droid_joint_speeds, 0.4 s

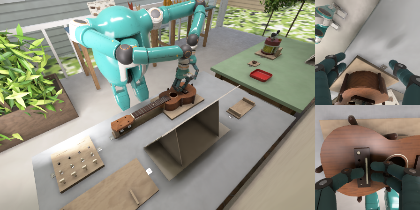R joints 94 0 -71 56 77 -89 158, 441 160 75, 3 -4 -100, 10 -99 4, 11, tips 0 -15 129, 12 14 131, -12 13 130. L joints 57 98 -72 134 -102 47 94, 332 306 59, 18 -21 -96, 77 64 0, 89, tips 0 54 145, 12 -53 147, -12 -53 147. Torso joints 478. Base. Camera 1004 -347 646, -63 37 -68, 54 84 -3

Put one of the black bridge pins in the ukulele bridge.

[0.05, 0.23, 0.05, 0.31, 0.08, -0.12, -0.13, 0.90, 0.000, -0.004, 0.000, 0.000, 0.000, 0.000, 0.000, 0.003, 0.000, 0.00, 0.00, 0.00, 0.00, 0.00, 0.00, 0.00, 0.29, 0.000, 0.000, 0.000, 0.000, 0.000, 0.000, 0.000, 0.000, 0.000, -0.001, 0.000, 0.000, 0.000]
